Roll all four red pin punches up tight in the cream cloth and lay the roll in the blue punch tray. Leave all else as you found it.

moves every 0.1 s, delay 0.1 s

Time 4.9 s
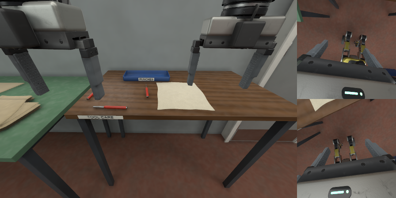C533 R541528308500600500599500486110e595487262 L463527293500600500599500487110e397489269 E508533

hold
R500498500 L500498500
R500494500e500493500 L500493500e500493500
R500487500e500486500 L500487500e500486500
R500481500e500481500 L500481500e500481500
R500476500e499479500 L500476500e501479500
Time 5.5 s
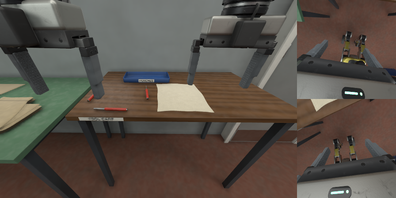C533 R541528308500600500599500486110e595488262 L463526293500600500599500487110e397490269 E508533

R500474500e499478500 L500474500e501478500
R500476500e499478500 L500477500e500478500
R500479500e500479500 L500479500e500479500
R500480500e500479500 L500480500e500479500
R500479500e500479500 L500479500e500479500
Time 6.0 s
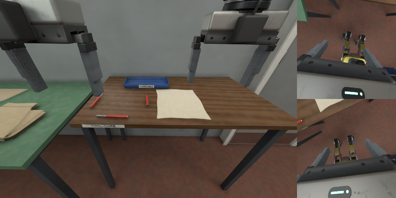C533 R541527308500600500599500487110e595487262 L463525293500600500599500487110e397489269 E508533

R500479500e500479500 L500479500e500479500
R500479500e500479500 L500479500e500479500
R500480500e500479500 L500480500e500479500
R500479500e500479500 L500479500e500479500
R500479500e500479500 L500479500e500479500
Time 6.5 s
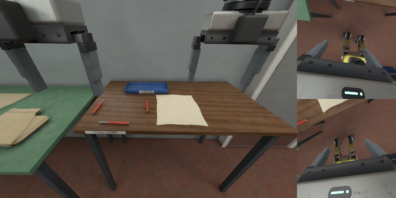C533 R541527308500600500599500486110e595487262 L463525293500600500599500487110e397489269 E508533

R500480500e500479500 L500480500e500479500
R500480500e500479500 L500480500e500479500
R500482500e501480500 L500482500e499480500
R500487500e502483501 L500487500e498483501
hold
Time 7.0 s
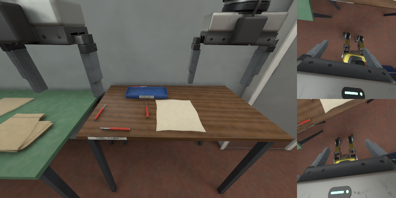C533 R541528308500600500599500487110e595487262 L463526293500600500599500487110e397489269 E508533

hold
hold
hold
hold
hold
B505500492
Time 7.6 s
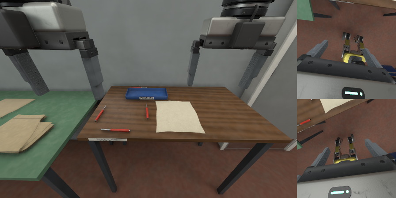C533 R541529308500600500599500486110e595487263 L463527293500600500599500487110e397489269 E508533

B516500476
B528499459
R503501503 L502501503 B537498445
B542497436
B544497433
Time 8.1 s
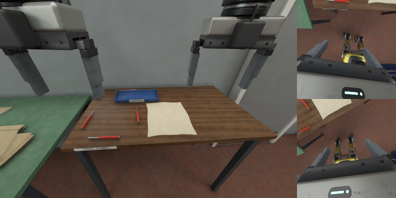C533 R541529308500600500599500486110e595487262 L463527293500600500599500487110e397489269 E508533

L501499500 B542498436
B537498444
R499500499 B528499458
B517499475
B507500491
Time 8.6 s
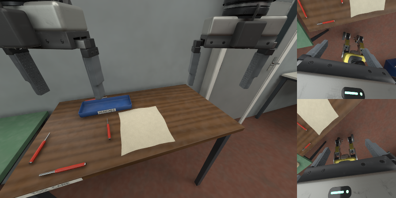C533 R541529308500600500599500486110e595487262 L463527293500600500599500487110e397489268 E508533

R498499498 L498500498 B510500499
B523500501
B539500500
B552500499
B559500499
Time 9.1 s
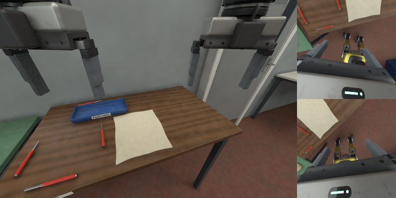C533 R541528308500600500599500486110e595487263 L463527294500600501599500487110e397489269 E508533

B562500499
B560500499
B556500499
B547500499
B535500499
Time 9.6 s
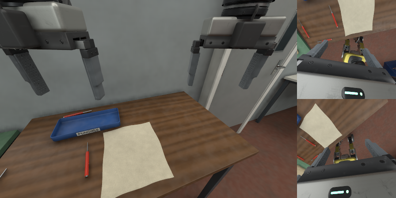C533 R541529308500600500599500486110e595487262 L463527293500600500599500487110e397489269 E508533

B520500500
hold
hold
hold
hold
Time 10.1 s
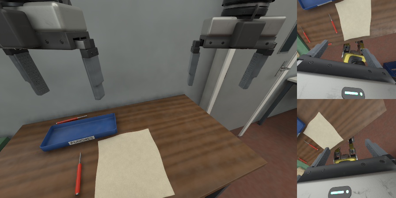C533 R541529308500600500599500486110e595487263 L463527294500600500599500487110e397489269 E508533

L500500501
hold
hold
L500500500 E505504
E525521
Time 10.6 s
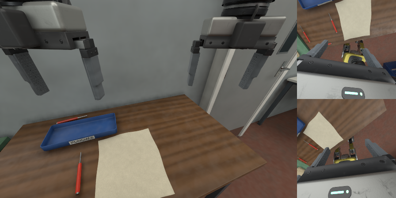C533 R541529308500600500599500486110e595487263 L463527293500600500599500487110e397489269 E508533

E552544
E572560
E570558
E547539
hold
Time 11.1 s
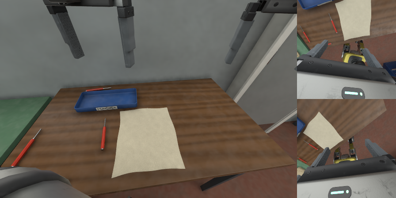C545 R559524298500600500593500463110e601482240 L480522303500600500593500463110e411484295 E522545

hold
hold
hold
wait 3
L501501499499500499500
L504502497496499497500
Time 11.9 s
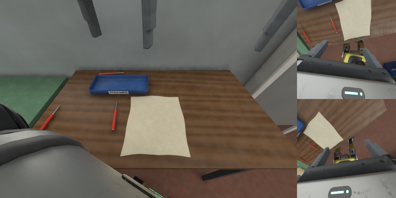C549 R565522293500600500589500455110e602481233 L486520305500600500590500456110e416483303 E527549

L507503494492499495500
L511504491488498493500
L515504488484496490500
L519502485480494487500
L522498484477492485500
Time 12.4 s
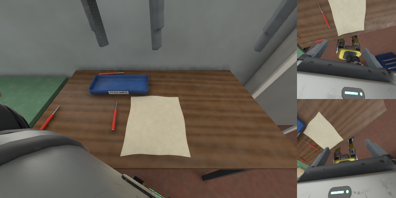C549 R565522293500600500589500455110e602481233 L491522301511598483590483460110e415486306 E527549

L525493485473490484500
L527487487469487482500
L528480493465484481500
L528473503461481481500
L527467517458477481500
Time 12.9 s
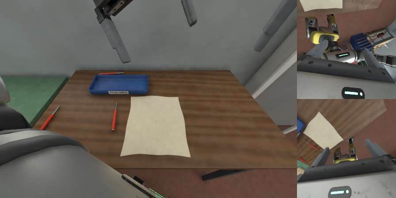C549 R565522293500600500589500455110e602481233 L504517294546570445583444499110e411498311 E527549

L523464534455473483500
L517466552452469484500
L508474572449466486500
L497487592446464488500
L484505607445461491500
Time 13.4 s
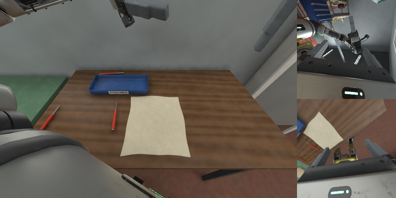C549 R565522293500600500589500455110e602481233 L515500316588499452544459580110e403514311 E527549

L470526615444460493500
L457545614446460495500
L446559607448460498500
L439566596452461500500
L435566583457463501500
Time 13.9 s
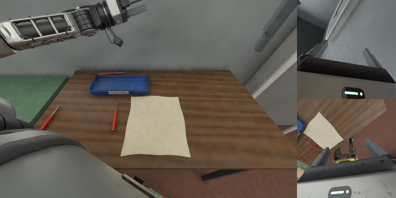C549 R565522293500600500589500455110e602481233 L497516373591481537476550583110e395526304 E527549

L435562571462465501500
L437555559466466501500e504504506
Re500501500 L441548548469468501500e508505509
L446541538471471501500e511504512
Re501500500 L450537528472472500500e512504514
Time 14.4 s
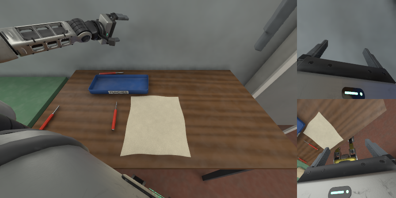C549 R565522293500600500589500455110e602481233 L464547409550525583446584507110e395528304 E527549

L456533519474473498500e514504514
L461532510475475497500e514505513
L455540508472473498500e516505515
L444554508468470498500e517507514
L496509509500501499500e499499500 B500500500
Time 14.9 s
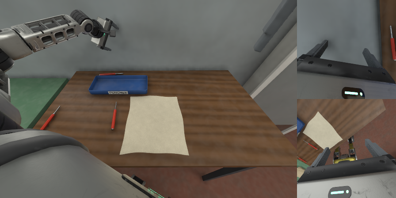C548 R565522294499600501589501455110e600481236 L448558416522557579456578455110e398531313 E527549

B500500499
L503503509499500500500
R498499506
R497499504 L507500507
R502500501
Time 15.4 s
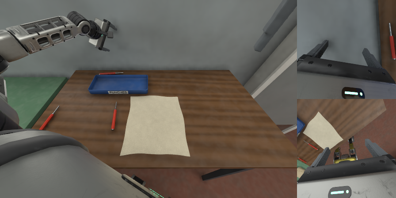C549 R565522293500600500589500455110e603481233 L449560414525555580455580460109e399531308 E527549

R503502502 L504503500494495500500
L504507490492494500489
R499501502 L500514486489493500500
L494515488487491499490
L490518492486489498500
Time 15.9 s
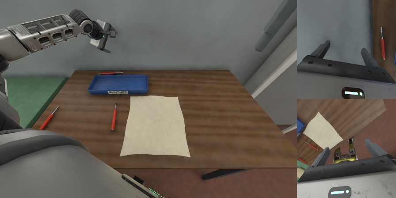C549 R565522293500600500589500455110e602481233 L448563410519563575459575447097e398531308 E527549

L490521496486489498492
L489523497485489499500
L489522496485489499492
L490521496486489499500
L490522497486489499491
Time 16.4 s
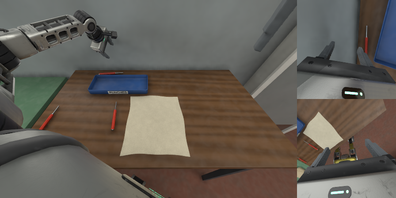C549 R565522293500600500589500455110e602481233 L443574407507581559475559423071e403531312 E527549

L489522497486489498500
L489522496486490498492
L489521496486490499500e516500511
L490521496486489499492
R501500500 L491522497486489499500
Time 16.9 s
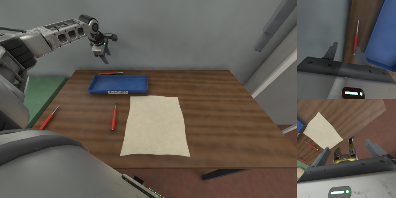C549 R565522293500600500589500455110e602481233 L437587405500594534495534406046e412533319 E527549

L492525497487490499494
L495525499489492499500
L498525502492494499500
L500517503
L500508501499499500500
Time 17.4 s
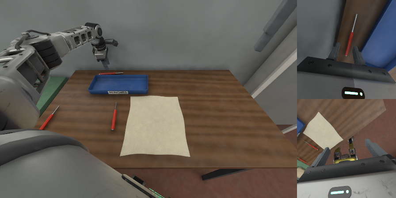C549 R565522293500600500589500455110e602481233 L434598404499599516510516402040e424537325 E527549

hold
hold
hold
L499501500
L498502498501499501500
L498503497
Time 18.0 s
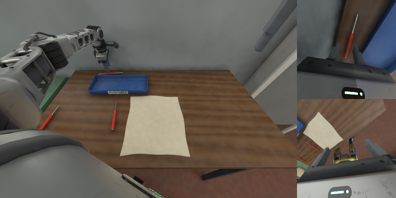C549 R565522293500600500589500455110e602481233 L434601404498599515511515402040e426538325 E527549

L498504496502500500500
L498505496
L497504496501500500500
L498504497501500500492
L498504497
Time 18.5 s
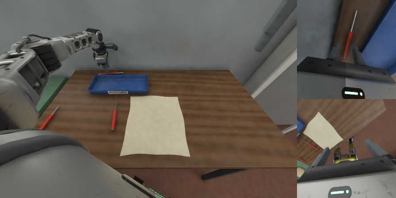C549 R565522293500600500589500455110e602481233 L433603403498598517511518402040e421538323 E527549

L498505498501499500500
L499505499
L499506499501500500500
L500505500
L500505501500500500497
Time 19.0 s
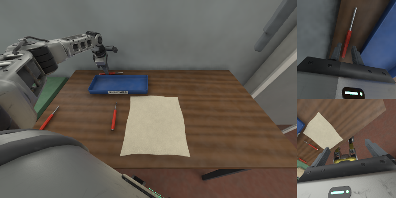C549 R565522293500600500589500455110e602481233 L432605402497598519512519403032e418539322 E527549

L500505501500500500497
L500506501
L500506501
L500505501
L500505501
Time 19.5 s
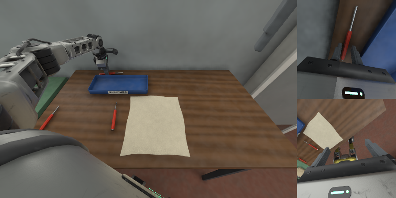C549 R565522293500600500589500455110e602481233 L432608402497598519512519403029e419541322 E527549

L500505501
L500505501
L500505501
L500506501
L500501500
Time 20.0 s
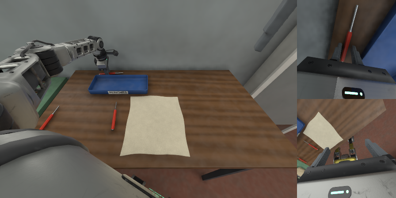C549 R565522293500600500589500455110e602481233 L432610403497598519512519403029e421542323 E527549

hold
hold
hold
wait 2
L500500501
L500499501500500500495
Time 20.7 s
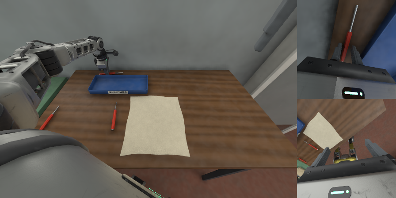C549 R565522293500600500589500455110e602481233 L432610402497598519512519403029e420542322 E527549

L500500501
L500501501
L500502500
hold
L500501500500500500496
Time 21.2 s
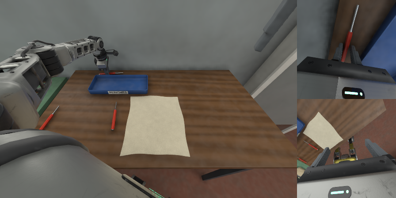C549 R565522293500600500589500455110e602481233 L432610403497598519512519403024e421542323 E527549

hold
L500501500500500500480
hold
L500501500
hold
L500499500
L500488500
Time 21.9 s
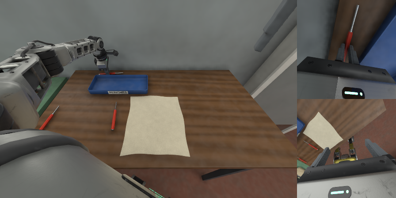C549 R565522293500600500589500455110e602481233 L432610403497598519512519403013e421542322 E527549

L499475497500499500500
L494466485499493499500
L488467472498487499500
L483478463498484499500
L482492458498482498500
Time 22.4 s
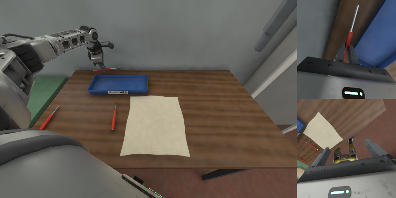C549 R565522293500600500589500455110e602481233 L429597395496598518524518405013e411537318 E527549

L482499457498481498500
L483500457497481498500
L483500457497482498500
L483500457498482497500
L482500456498481497500
